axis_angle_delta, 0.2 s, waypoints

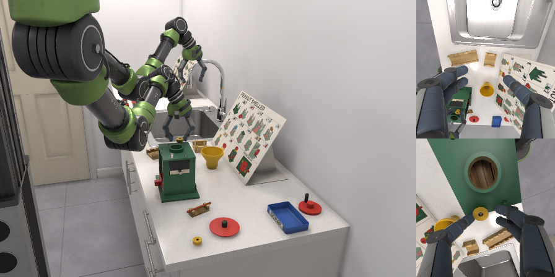R 431 291 185, -6 2 -100, -95 29 6, 36, tips 0 -27 146, 12 25 146, -12 25 146. L 578 590 331, 0 0 -100, 100 -6 0, 62, tips 0 40 146, 12 -39 147, -12 -39 147. Base. Camera 115 -904 709, 32 86 -39, 94 -33 3

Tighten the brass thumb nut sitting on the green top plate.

right position: -1.9 -1.8 -0.1; rotation: -0.19 0.98 -0.09 0.2; gripper: 3.4; thumb: 0.0 0.2 0.0; index: 0.0 0.0 0.0; middle: 0.0 0.1 0.0
left position: 0.0 -0.1 0.1; rotation: 0.92 -0.36 -0.16 0.1; gripper: 6.2; thumb: 0.0 0.0 0.0; middle: 0.0 0.0 0.0
base: 0.0 0.0 0.0
